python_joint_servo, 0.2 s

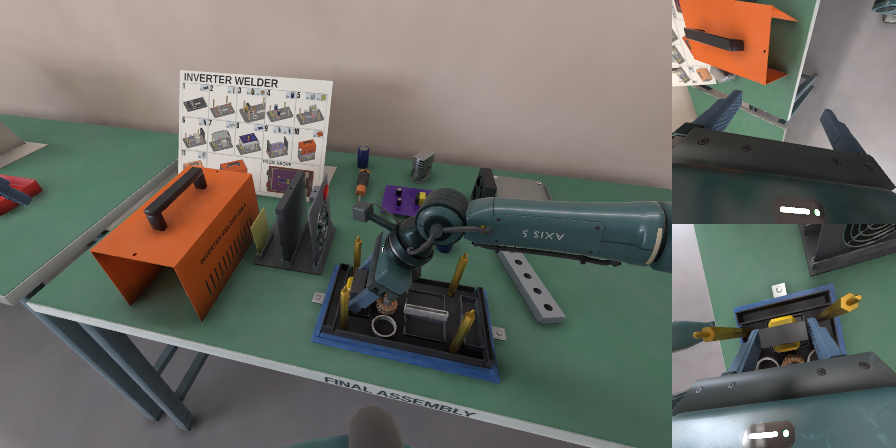R joints 85 30 -102 99 -88 48 -16, 457 3 856, 6 49 -87, 99 -13 0, 64. L joints 126 106 -91 134 -85 99 -72, 308 407 1067, 43 -1 -90, -89 17 -42, 110. Torso joints 360. Base. Head 6 41. Camera 113 9 1297, 75 8 -65, 10 -99 0
right.servo_j([1.486, 0.522, -1.774, 1.728, -1.543, 0.837, -0.278])
right.gripper.move(0.064)
left.servo_j([2.206, 1.854, -1.586, 2.338, -1.478, 1.723, -1.250])
left.gripper.move(0.110)
torso.move(0.360)
base.move(0.000, 0.000, 0.000)
head.move(0.102, 0.709)

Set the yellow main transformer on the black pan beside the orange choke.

right.servo_j([1.486, 0.523, -1.775, 1.730, -1.546, 0.835, -0.276])
right.gripper.move(0.069)
